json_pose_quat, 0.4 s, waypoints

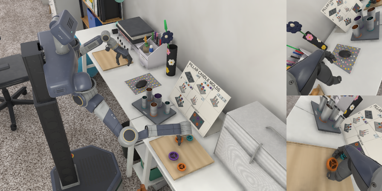R 561 -348 28, 0 0 -100, 42 91 0, 57, tips 15 10 125, 23 82 125, 7 82 125, -10 40 66, -21 39 59. L 441 329 163, 0 0 -100, -91 42 0, 55, tips 15 -12 125, 24 -82 125, 6 -81 125, -10 -40 66, -22 -39 59. Base. Camera -19 -1336 1323, 26 72 -65, 94 -35 -1
{"right": {"position": [0.561, -0.348, 0.028], "rotation": [0.000, -0.215, -0.977, 0.001], "gripper": 0.057, "thumb": [0.015, 0.010, 0.125], "index": [0.023, 0.082, 0.125], "middle": [0.007, 0.082, 0.125], "ring": [-0.010, 0.040, 0.066], "little": [-0.021, 0.039, 0.059]}, "left": {"position": [0.441, 0.329, 0.163], "rotation": [0.002, 0.537, -0.843, 0.001], "gripper": 0.055, "thumb": [0.015, -0.012, 0.125], "index": [0.024, -0.082, 0.125], "middle": [0.006, -0.081, 0.125], "ring": [-0.010, -0.040, 0.066], "little": [-0.022, -0.039, 0.059]}, "base": [0.000, 0.000, 0.000]}

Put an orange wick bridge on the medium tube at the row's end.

{"right": {"position": [0.561, -0.348, 0.027], "rotation": [0.001, -0.219, -0.976, 0.001], "gripper": 0.044, "thumb": [0.015, 0.017, 0.125], "index": [0.023, 0.074, 0.125], "middle": [0.007, 0.074, 0.125]}, "left": {"little": [-0.021, -0.039, 0.060]}}
